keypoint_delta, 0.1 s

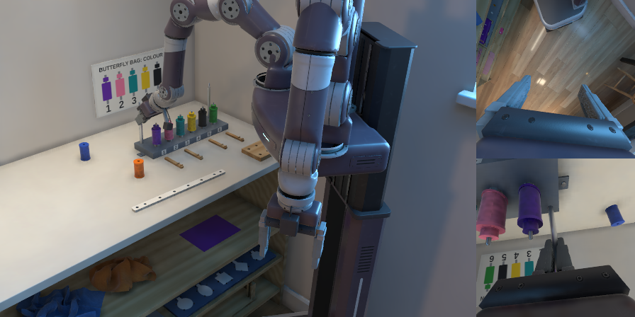R -312 784 1685, -54 70 47, -64 1 -77, 11. L 125 665 823, 0 100 1, 95 0 -31, 94. Base. Camera 1704, 2 48 88, 100 -4 0

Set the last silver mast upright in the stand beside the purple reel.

R501507500493501491507500507 L500500500500500500500500500 B500500500
